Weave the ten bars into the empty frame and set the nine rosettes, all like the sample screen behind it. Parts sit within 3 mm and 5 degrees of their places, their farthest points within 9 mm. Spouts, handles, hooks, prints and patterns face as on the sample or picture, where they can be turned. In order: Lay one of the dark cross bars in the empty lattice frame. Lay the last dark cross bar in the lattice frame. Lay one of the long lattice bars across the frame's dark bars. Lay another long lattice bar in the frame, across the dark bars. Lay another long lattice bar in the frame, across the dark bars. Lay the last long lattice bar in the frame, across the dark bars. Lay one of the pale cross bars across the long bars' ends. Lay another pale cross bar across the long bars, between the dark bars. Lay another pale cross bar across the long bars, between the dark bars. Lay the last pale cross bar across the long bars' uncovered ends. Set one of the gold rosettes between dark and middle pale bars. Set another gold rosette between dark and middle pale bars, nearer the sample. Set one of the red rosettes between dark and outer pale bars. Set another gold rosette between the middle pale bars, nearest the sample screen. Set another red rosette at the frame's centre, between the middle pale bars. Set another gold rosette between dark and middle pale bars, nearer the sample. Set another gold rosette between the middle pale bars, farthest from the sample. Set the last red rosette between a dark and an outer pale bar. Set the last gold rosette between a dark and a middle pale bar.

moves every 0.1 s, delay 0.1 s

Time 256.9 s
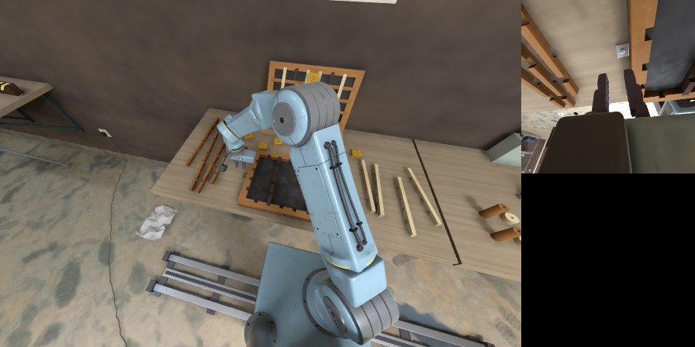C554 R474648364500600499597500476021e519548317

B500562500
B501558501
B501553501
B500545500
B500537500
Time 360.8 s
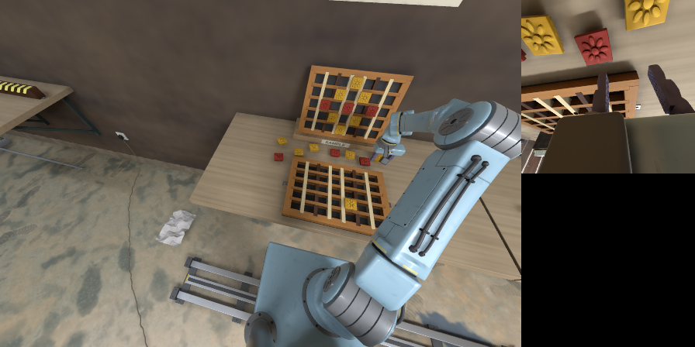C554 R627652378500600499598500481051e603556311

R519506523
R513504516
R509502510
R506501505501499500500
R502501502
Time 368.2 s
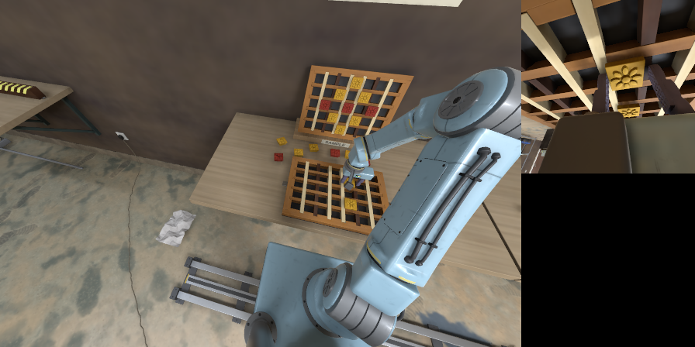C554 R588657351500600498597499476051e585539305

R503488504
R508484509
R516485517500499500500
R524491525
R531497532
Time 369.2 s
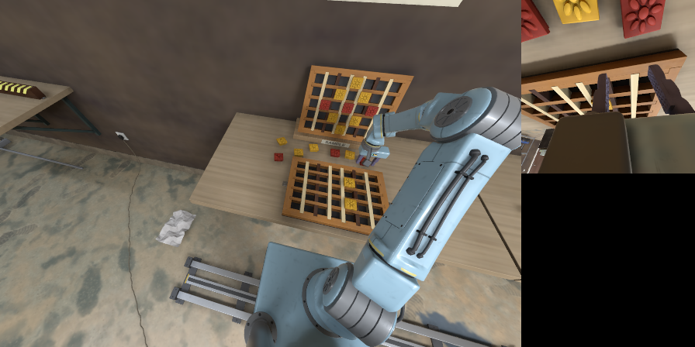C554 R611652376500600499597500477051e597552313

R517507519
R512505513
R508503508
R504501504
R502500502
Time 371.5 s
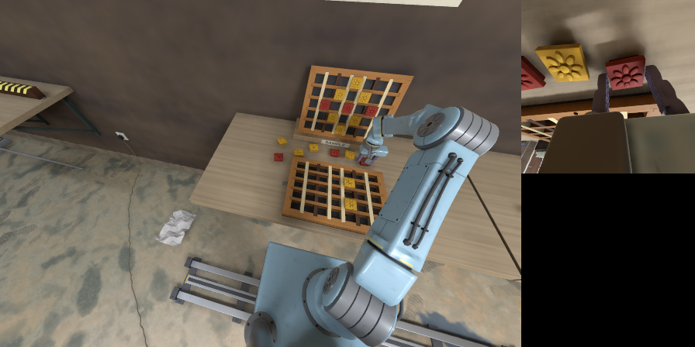C554 R618662384500600499598500480043e602564319

R500500500501500500490
R500500500500500500490
R500499500500500500490
R499495500
R499487499
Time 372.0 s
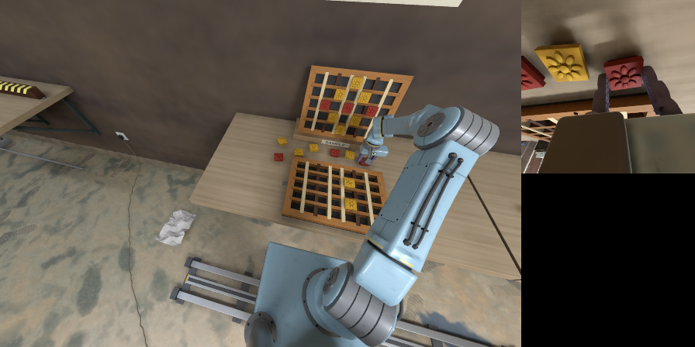C554 R618661384500600499598500480043e602564319

R499477498
R498471494
R493474481
R487481469500501500500
R483489459
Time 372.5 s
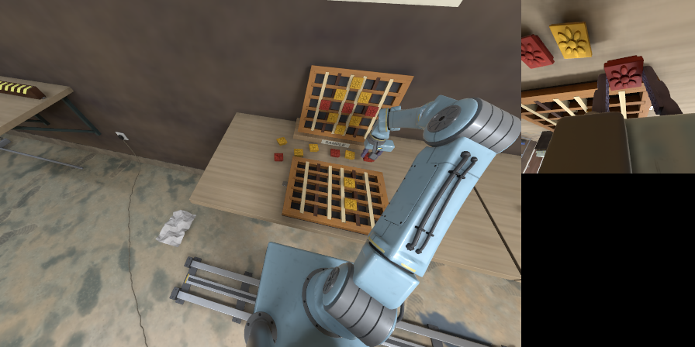C554 R615649378500600500598500480043e598551310

R480495454500501500500
R480498451
R480499451499501500500
R479502452499501501500
R480504453
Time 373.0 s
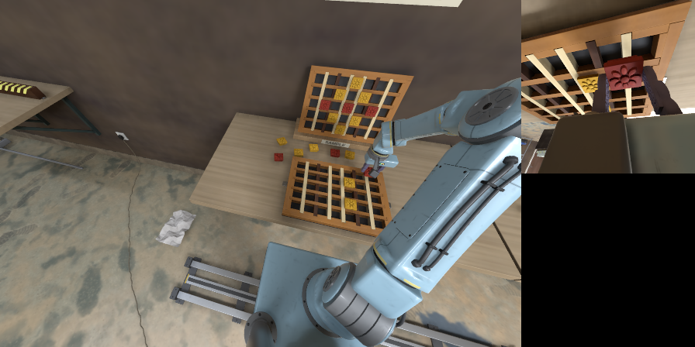C554 R606647355500600500597500478043e593538299

R483505459500501500500
R487507467
R492511480
R497512491
R499510498
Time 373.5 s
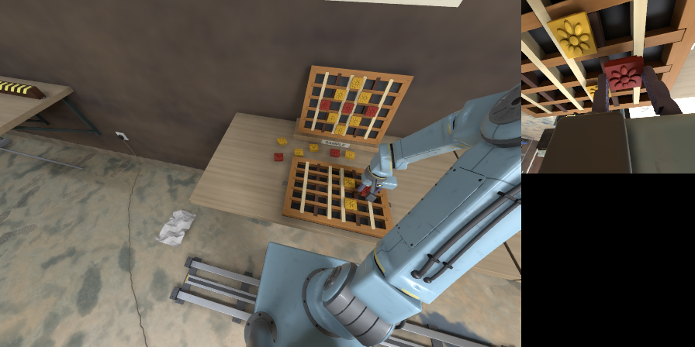C554 R598651335500600500597500476043e588532292

R499505500
R500502500500501500500
R500501500
hold
hold
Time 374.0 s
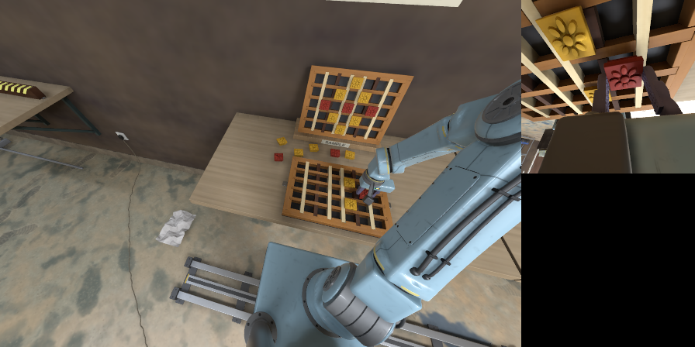C554 R598653335500600500597500476043e589533293

hold
R501503500499500500500
R501506500
R500507500
R500505500500501500500
R500504500
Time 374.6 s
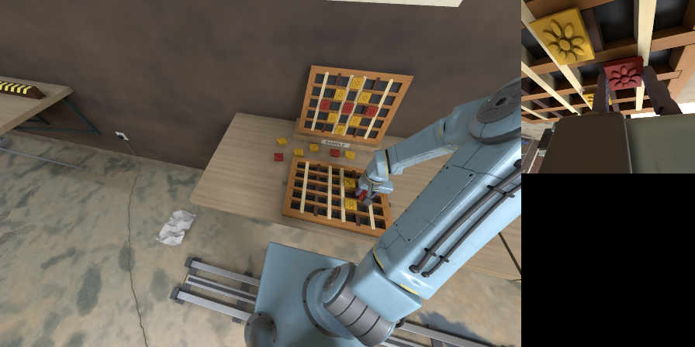C554 R598656335500600499597500475043e589534295

R500505500
R500507500
R500507500
R500505500
hold
R500503500
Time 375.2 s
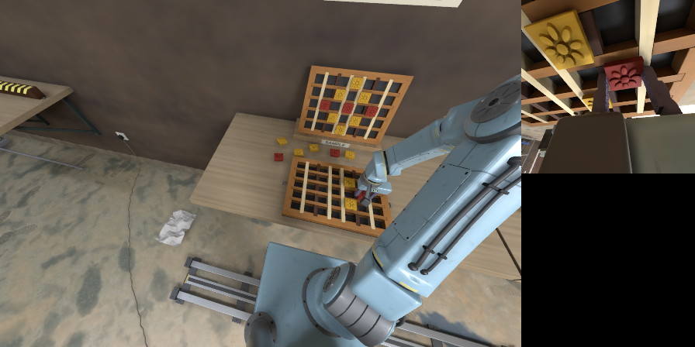C554 R598657335500600499597499475043e590535296

R500502500
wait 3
R500502500500500501510
R500502500500500501508
hold
hold
R500500500
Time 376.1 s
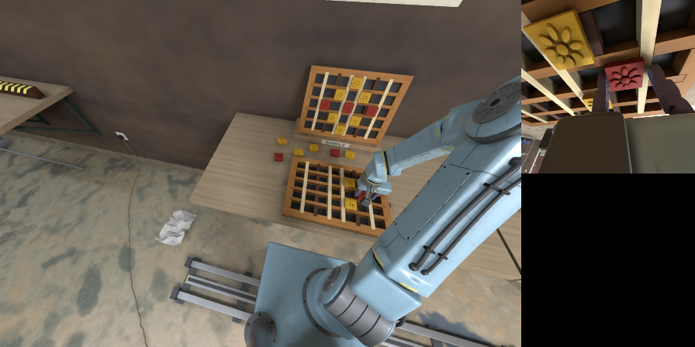C554 R598658335499600499597500475051e590535296

R498499500
R498497501
R499492501e499496494
R500487506e499495492
R501483514e498496494
R503485526e499501503
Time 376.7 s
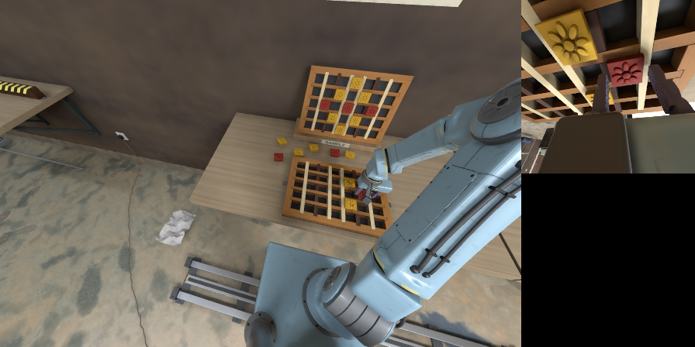C554 R597653337500600499597500475051e589533294

R505491538500501500500e502509514
R505496547500502500500e504516522
R505499550500502499500e504519526
R506500551500502499500
R506503551501502500500
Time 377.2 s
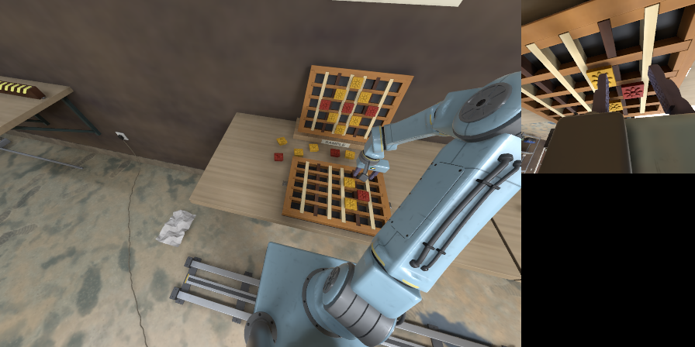C554 R599649357500600499596500473051e590539302

R506505550
R506507549501501500500
R505508544500502500500
R504508538
R503506530
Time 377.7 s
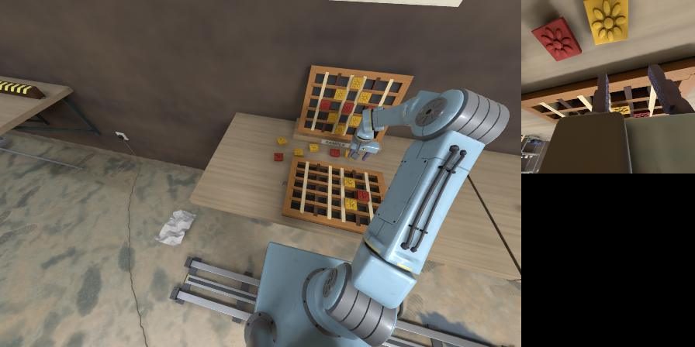C554 R603653386500600499595500469051e592558321

R502504520501501500500
R501502512
R501502507
R501501504
hold
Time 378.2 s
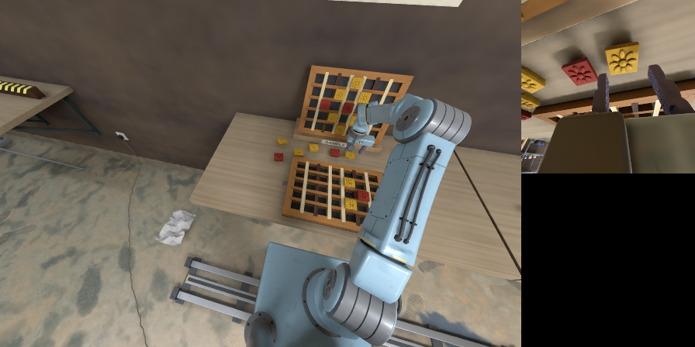C554 R603654395499600500595500469051e591563325

hold
hold
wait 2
R500505501500501500500
R500510502500503500500
R500514502
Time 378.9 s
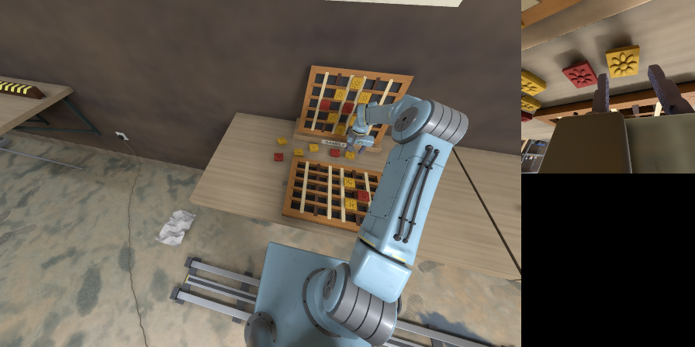C554 R603657396499600500594500467051e591564326

R500513501500502500500
R500509500
R500505500
R500503500
hold
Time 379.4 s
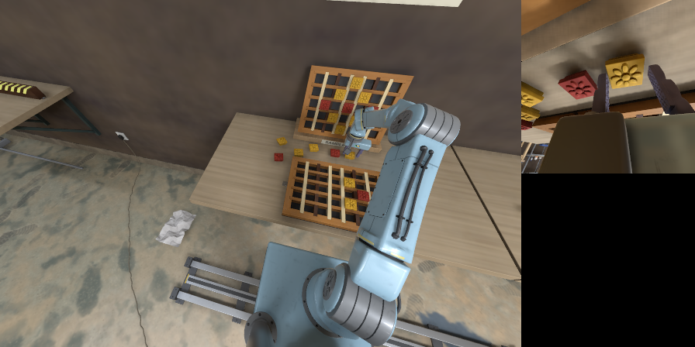C554 R603661396499600500594500465051e592567327

hold
R500500500500500499460
R500500500500500499460
R500500500500500500460
R500500500500500500490
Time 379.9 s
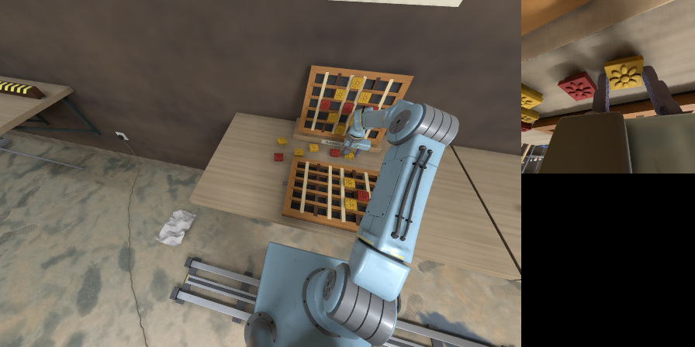C554 R603661396500600499594500465043e591567327

R500499500500500500490
R500495500500500500490
R500489500
R499479499
R496471495500499500500
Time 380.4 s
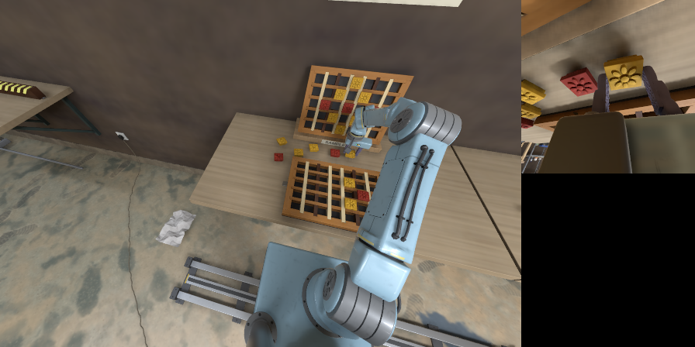C554 R603656396500600500594500465043e591564326

R489473486500498500500
R481481477500497500500
R473489469500497500500e492471479
R468495464500496501500
R468500462499496501500
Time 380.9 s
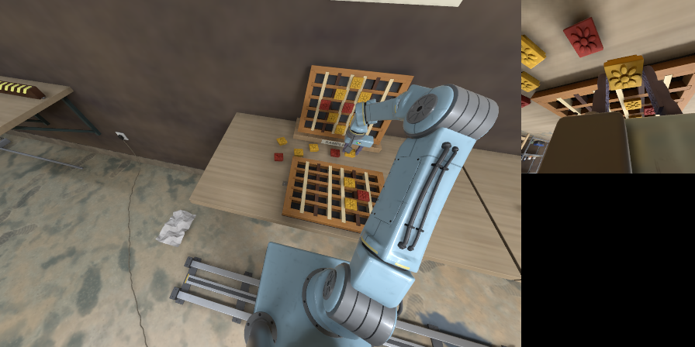C554 R592647382500600500595500470043e586548315

R469502463499496500500
R473505468500496500500
R479507475500497500500
R487511486
R494512494
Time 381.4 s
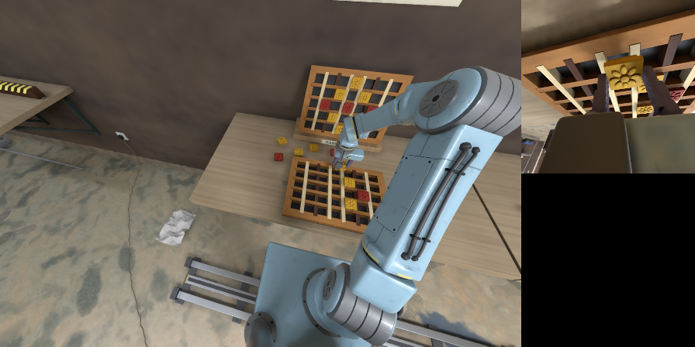C554 R579650367500600500597500476043e580541310

R499510498
R500505499
R500502500
hold
hold
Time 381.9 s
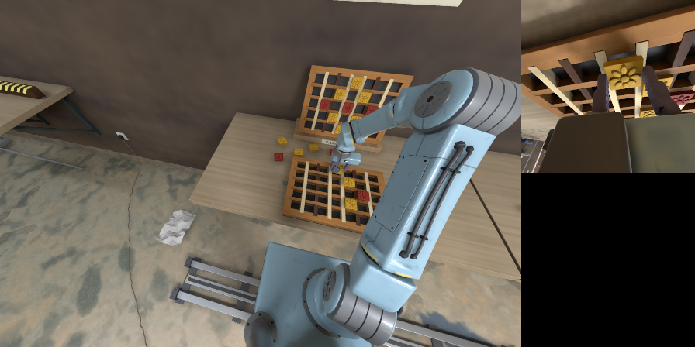C554 R579653366500600499597500475043e580542311

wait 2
R500502501499500500500
R500505501
R500506500
R500506499
R499506500
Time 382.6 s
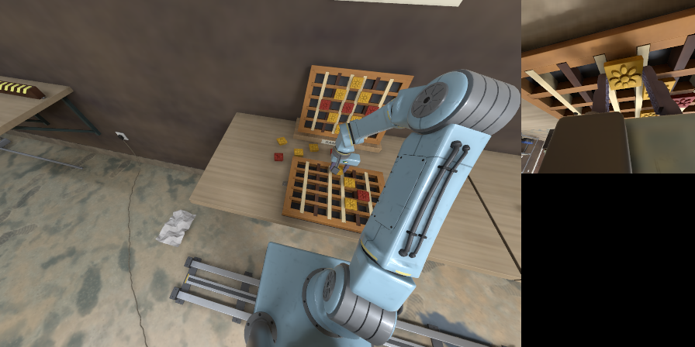C554 R579655367500600499597500475043e581543313

R499506500
R500506500
R500506500
R500505500
hold
R500503500
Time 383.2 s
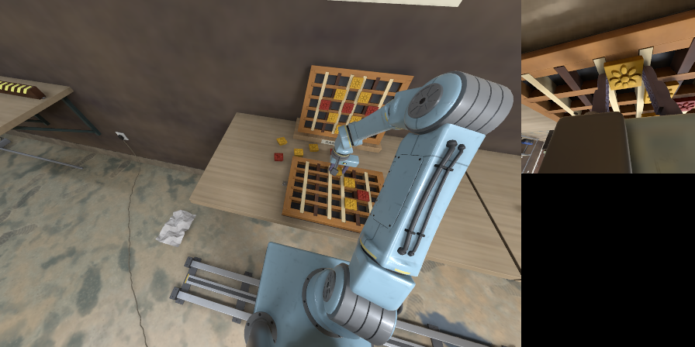C554 R579657367500600499597499475043e580544314

R500502500
R500501500
hold
hold
R500501500499500500510
R500501500499500500508
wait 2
R500500500
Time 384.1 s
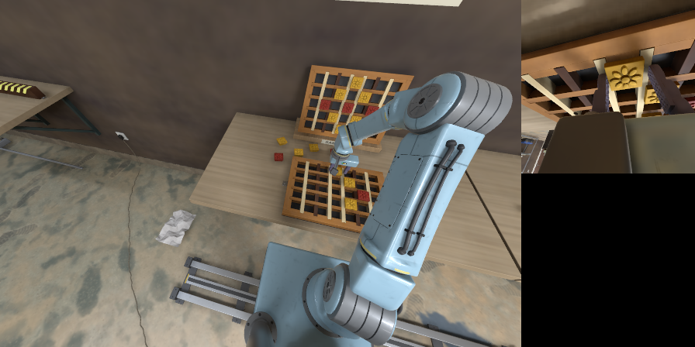C554 R579657367500600498597499476051e580544314

R498499501
R498497501
R499493501
R501489504
R502486510
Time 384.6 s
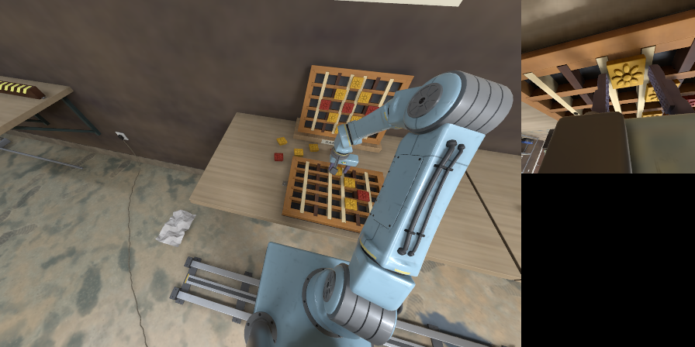C554 R578655367500600498597499475051e580543313

R505490520500499500500
R508497532501499500500
R510503539
R510505541
R510505538
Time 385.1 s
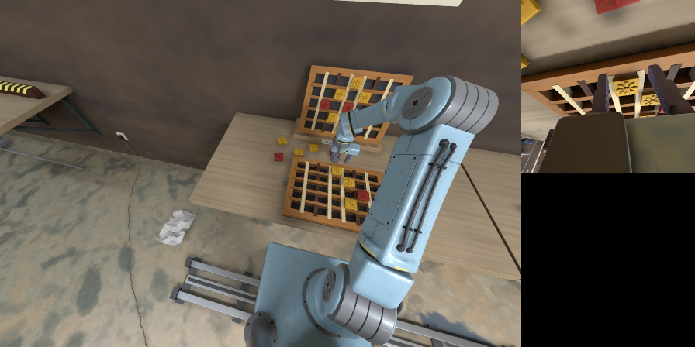C554 R581652380500600499597499476051e581548318

R508504533501499500500
R506503524
R505502517
R503502511
R501500506
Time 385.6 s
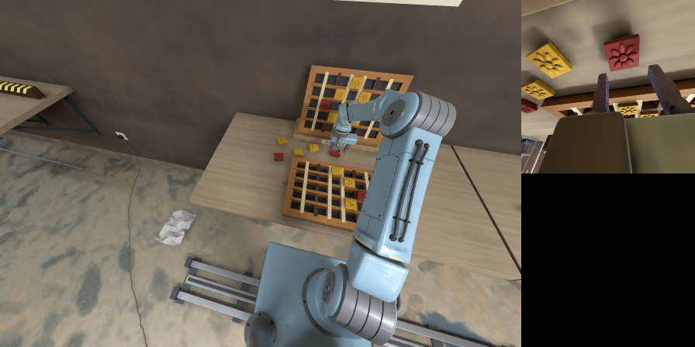C554 R585654396500600499597500477051e582560327

R500500503
hold
hold
hold
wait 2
R500505500500499500500
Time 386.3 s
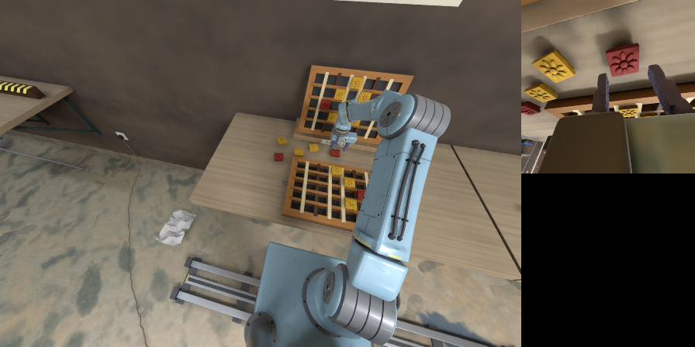C554 R586654398500600500597500477051e582561328

R501511501
R501514501500499500500e506508504
R500513500
R500509500
R499505500
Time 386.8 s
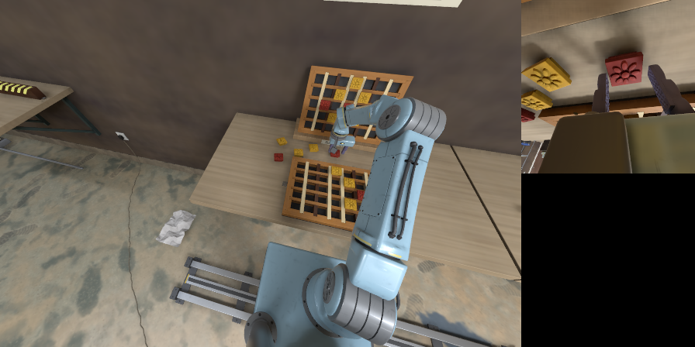C554 R586660398500600500598500479051e584564329

R500503500
hold
hold
R500500500500500500460
R500500500500500500460
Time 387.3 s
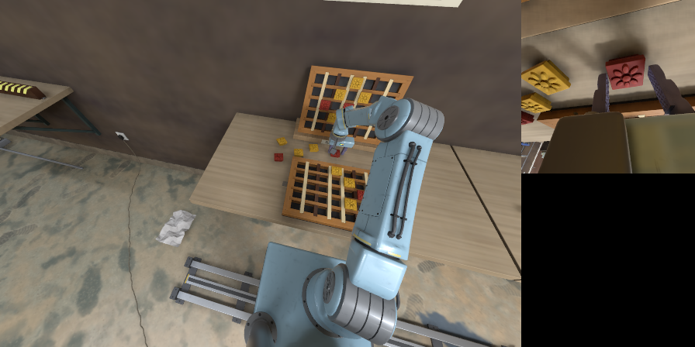C554 R586661398500600500598500479048e584565330

R500501500500500500460
R500500500500500500490
R500500500500500500490
R500496500500500500490
R500489500
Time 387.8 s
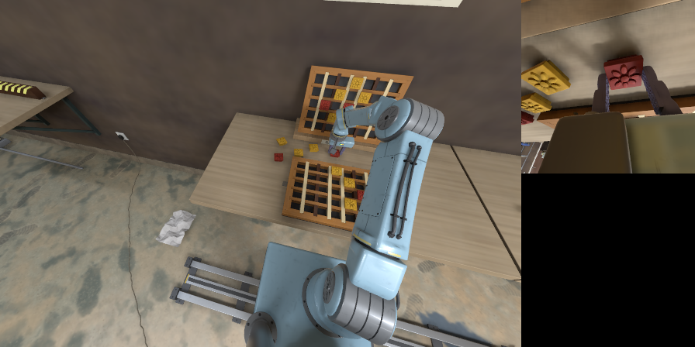C554 R586661398500600500598500479043e584565330

R499479498
R499471495
R496473485
R494480473
R491488462
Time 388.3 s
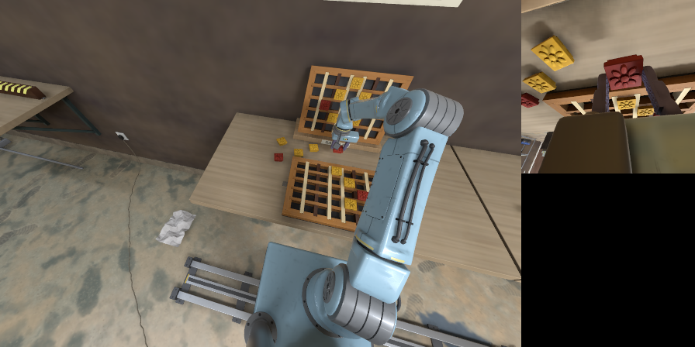C554 R584649391500600500598500479043e582554322

R489494455500501500500
R488497451
R489498451
R489500451
R488501452499501501500
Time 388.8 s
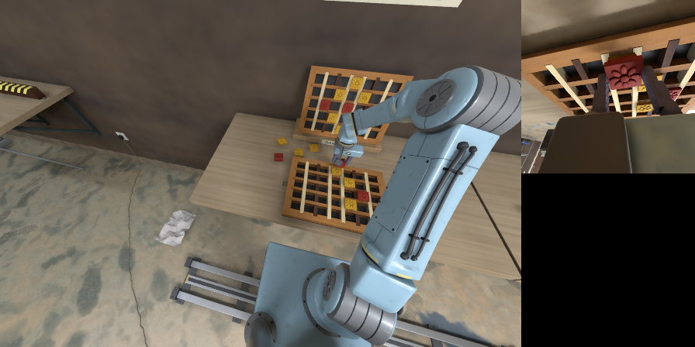C554 R579647368500600500597500478043e580540310

R489502452
R490504455500501500500
R491506462e495490484
R492508471
R496510483
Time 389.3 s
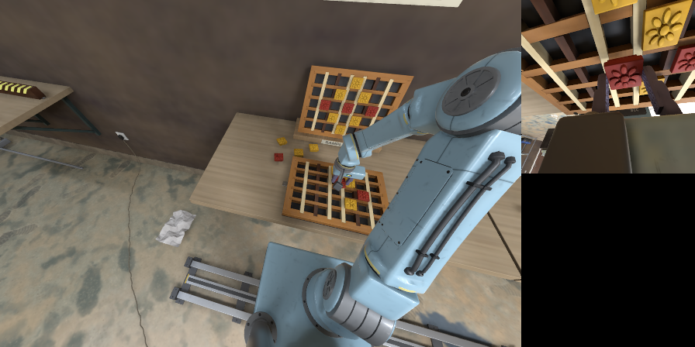C554 R573649343500600500597500476043e575530297

R498511493
R500509498
R500506499
hold
hold
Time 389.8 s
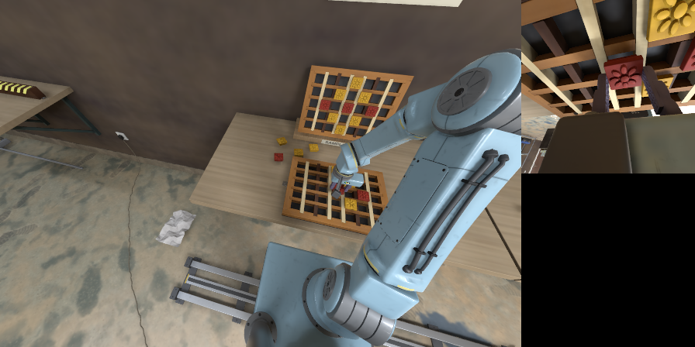C554 R573653341500600500597500476043e575532299

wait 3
R500502501499501500500
R500505502498501499500
R500506501
R500505500
R500505500
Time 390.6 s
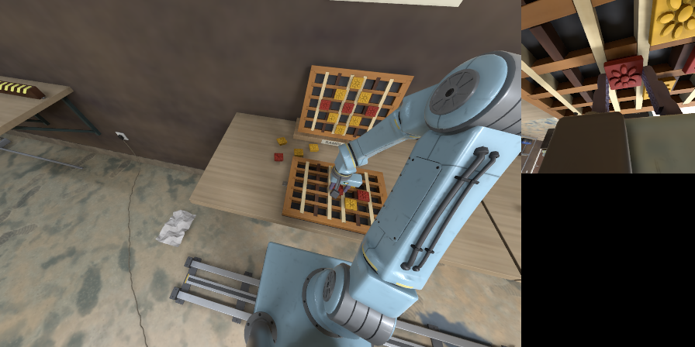C554 R573655341501600498597499475043e575533302

R499505500
R500506500
R500507500
hold
hold
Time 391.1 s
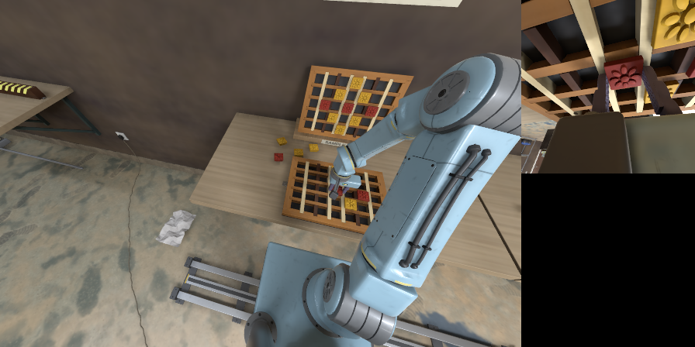C554 R573657341501600498597498475043e575534303

R500502500
R500501500
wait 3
R500500500500500501510
R500500500500500501508
R500500500500500500500
hold
R499500500
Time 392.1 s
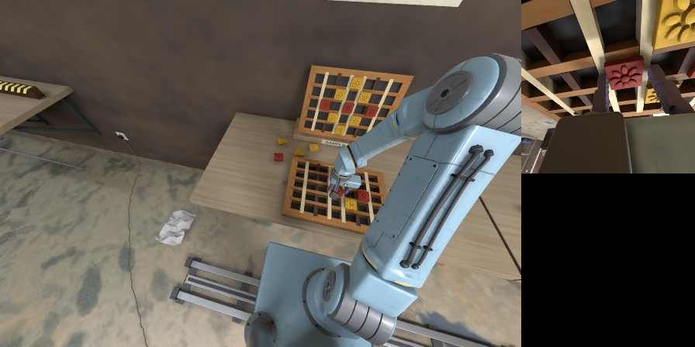C554 R573657341501600498597499475051e575534303

R498500501
R498496501
R499491501
R499487507500499500500
R497484517500498500500
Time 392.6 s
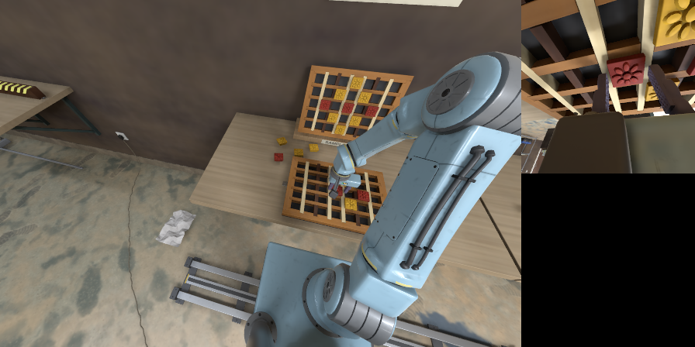C554 R572654342501600498597499475051e575533301

R495486530500497500500
R493491542500496500500
R491497550500495500500
R491499552501494500500
R491500552501494500500
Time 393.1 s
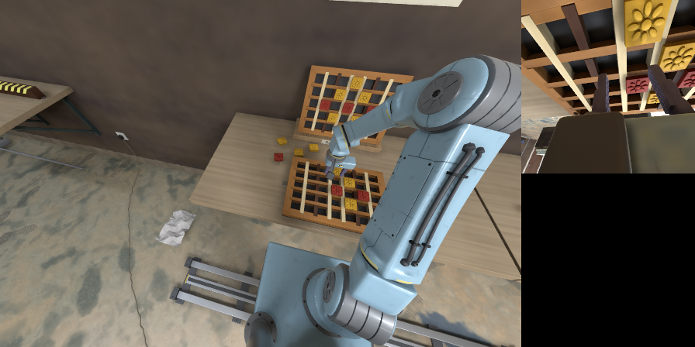C554 R569649360501600498598499482051e574536307

R491503552501495500500
R491505552501495501500e501530530
R491507551501495501500e500532530
R492508547500495500500e496532529
R493509542500495499500
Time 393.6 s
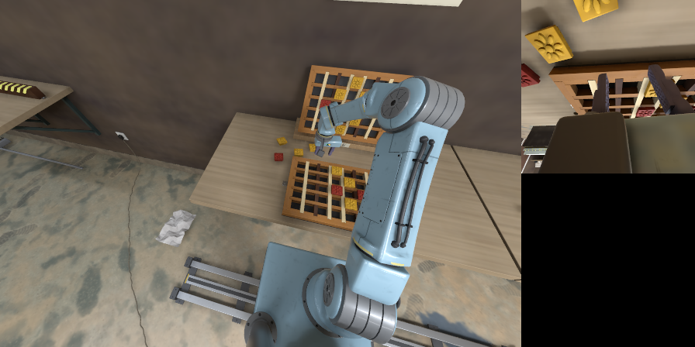C554 R563651391500600499600500493051e573555327

R495508533501497500500
R497505523501498500500
R498503514
R498502508
hold
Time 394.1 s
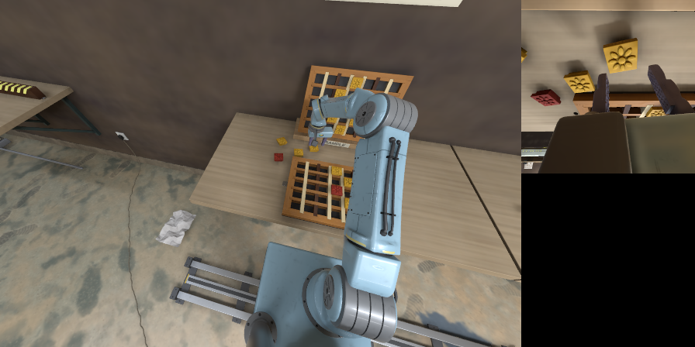C554 R561655405500600499600500498051e570565334

R500500501
hold
R500500500
hold
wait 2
R500505501
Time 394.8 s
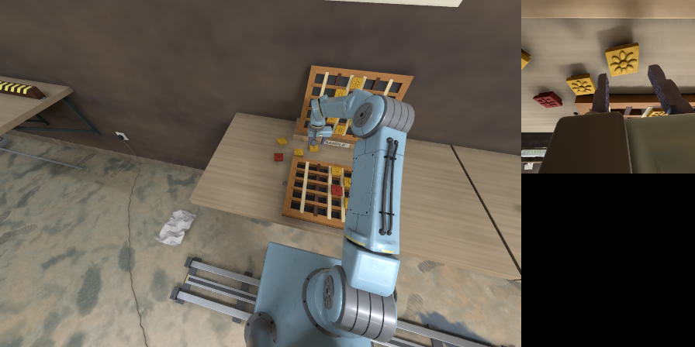C554 R560655405500600500600500498051e570565334

R500510502
R500513502
R499512501
R499509500
R500506500
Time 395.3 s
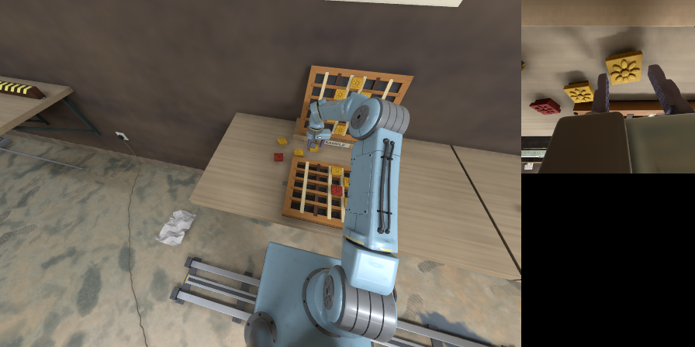C554 R560660406500600499600500498051e570568336

R500503500
R500502500
R500501500500501500460
R500500500500501500460
R500500500500500500460
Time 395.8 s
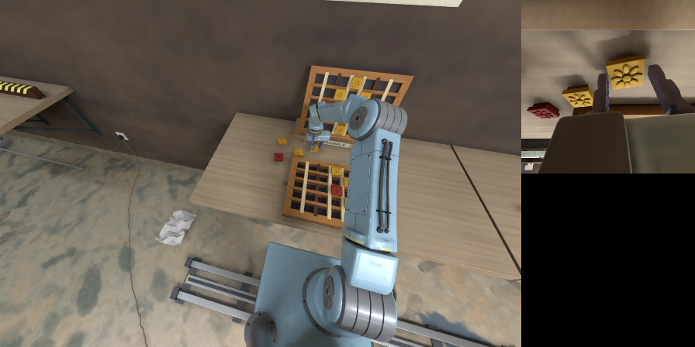C554 R560661406500600499600500497050e570569336

R500500500500500500460
R500500500500500500490
R500500500500500500490
R500499500500500500490
R500495500
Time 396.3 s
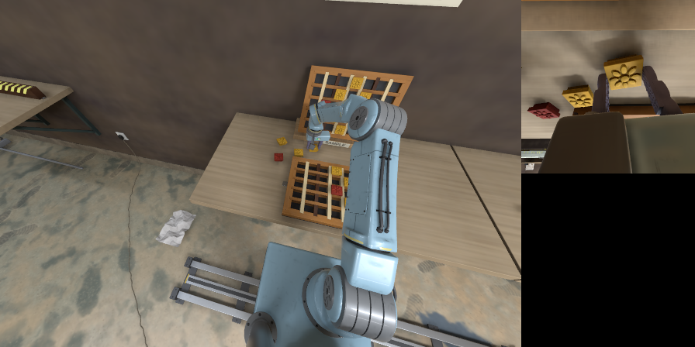C554 R560661406500600499600500497043e570569336

R500488500
R500479498
R501472494
R501473483500502500500
R501481471500504500500
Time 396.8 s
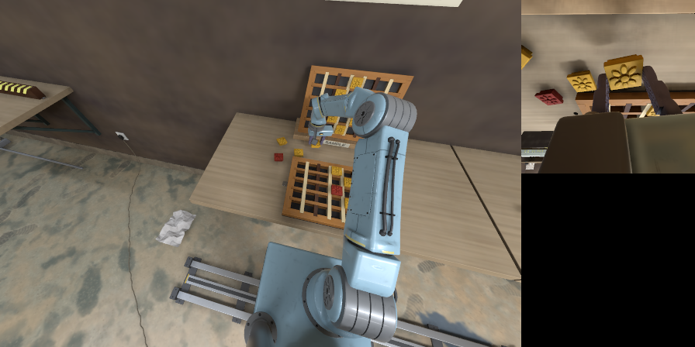C554 R561651404500600500600500497043e570563333

R502488459500505501500
R503494452500506501500
R503498449500507500500
R502500449499506500500e503474472
R502502451499506500500e503477473
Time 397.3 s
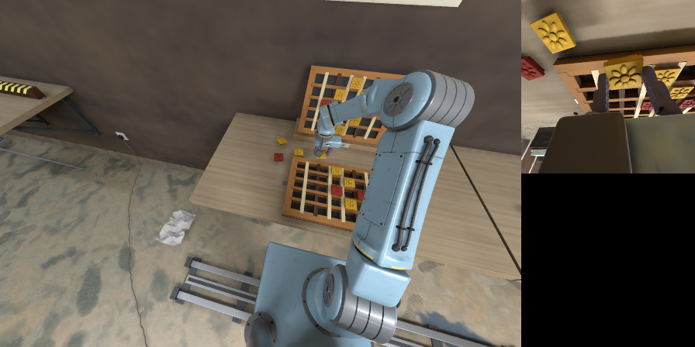C554 R562647377500600500599500485043e572542315

R503503453499506500500
R502505459500505500500
R502508469500504500500
R501511481
R500512492499501500500
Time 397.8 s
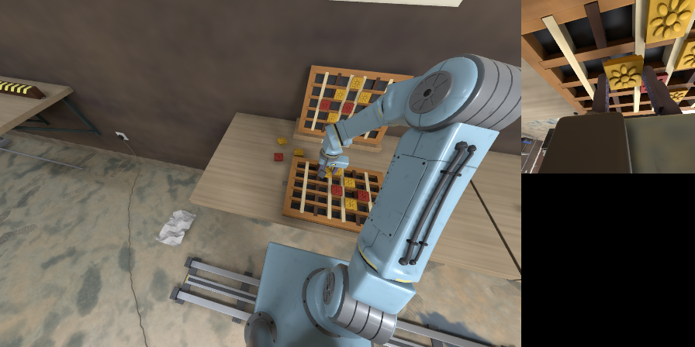C554 R563650358500600500597500476043e571535307

R500509498
R500505500
R500502500
hold
hold
